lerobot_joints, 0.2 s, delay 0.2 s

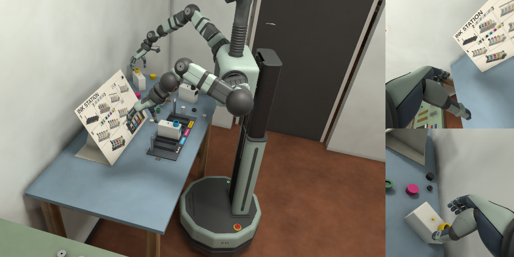R joints 135 47 -10 80 -15 -29 -65, 533 -461 955, 1 0 -100, 89 45 1, 64, tips 13 1 104, 18 77 105, 4 77 105, -10 78 102. L joints 165 69 42 115 73 -6 -48, 452 358 1137, 0 0 -100, -100 0 0, 81, tips 13 10 103, 18 -89 104, 3 -89 105, -11 -90 102. Torso joints 758. Base. Camera 373 1383 1864, -9 -80 -59, -100 6 7
{"right_j1.pos": 134.9, "right_j2.pos": 47.5, "right_j3.pos": -10.4, "right_j4.pos": 79.6, "right_j5.pos": -14.8, "right_j6.pos": -28.7, "right_j7.pos": -64.9, "right_grip.pos": 79, "right_thumb_x.pos": 12.7, "right_thumb_y.pos": 1.3, "right_thumb_z.pos": 104.5, "right_index_x.pos": 18.0, "right_index_y.pos": 77.5, "right_index_z.pos": 105.2, "right_middle_x.pos": 3.7, "right_middle_y.pos": 77.4, "right_middle_z.pos": 105.3, "right_ring_x.pos": -10.5, "right_ring_y.pos": 77.6, "right_ring_z.pos": 102.0, "left_j1.pos": 164.8, "left_j2.pos": 68.9, "left_j3.pos": 42.1, "left_j4.pos": 115.4, "left_j5.pos": 73.4, "left_j6.pos": -6.4, "left_j7.pos": -48.1, "left_grip.pos": 100, "left_thumb_x.pos": 12.6, "left_thumb_y.pos": 10.3, "left_thumb_z.pos": 103.3, "left_index_x.pos": 17.7, "left_index_y.pos": -89.0, "left_index_z.pos": 104.3, "left_middle_x.pos": 3.4, "left_middle_y.pos": -89.5, "left_middle_z.pos": 105.3, "left_ring_x.pos": -10.6, "left_ring_y.pos": -90.1, "left_ring_z.pos": 102.1, "t1.pos": 758.2, "forward.pos": 0.0, "left.pos": 0.0, "turn_left.pos": 0.0}

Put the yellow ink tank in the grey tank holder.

{"right_j1.pos": 129.7, "right_j2.pos": 48.3, "right_j3.pos": -8.2, "right_j4.pos": 78.0, "right_j5.pos": -16.3, "right_j6.pos": -26.8, "right_j7.pos": -65.4, "right_grip.pos": 79, "right_thumb_x.pos": 12.7, "right_thumb_y.pos": 1.1, "right_thumb_z.pos": 104.4, "right_index_x.pos": 18.0, "right_index_y.pos": 77.7, "right_index_z.pos": 105.2, "right_middle_x.pos": 3.7, "right_middle_y.pos": 77.6, "right_middle_z.pos": 105.3, "right_ring_x.pos": -10.5, "right_ring_y.pos": 77.8, "right_ring_z.pos": 102.0, "left_j1.pos": 164.8, "left_j2.pos": 68.9, "left_j3.pos": 42.2, "left_j4.pos": 115.4, "left_j5.pos": 73.4, "left_j6.pos": -6.4, "left_j7.pos": -48.1, "left_grip.pos": 100, "left_thumb_x.pos": 12.6, "left_thumb_y.pos": 10.3, "left_thumb_z.pos": 103.3, "left_index_x.pos": 17.8, "left_index_y.pos": -89.0, "left_index_z.pos": 104.3, "left_middle_x.pos": 3.4, "left_middle_y.pos": -89.5, "left_middle_z.pos": 105.3, "left_ring_x.pos": -10.6, "left_ring_y.pos": -90.1, "left_ring_z.pos": 102.1, "t1.pos": 758.1, "forward.pos": 0.1, "left.pos": 0.0, "turn_left.pos": 0.0}
